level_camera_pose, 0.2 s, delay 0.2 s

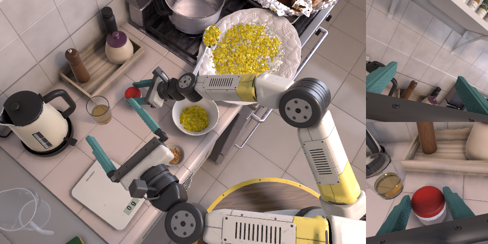R -143 997 539, -78 59 23, 28 0 96, 60. L -126 611 256, -61 7 79, 74 -31 60, 110. Camera 1977, 4 92 39, 100 -4 0
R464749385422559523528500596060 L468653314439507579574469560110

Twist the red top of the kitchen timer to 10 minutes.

R464753384433560544555500584051
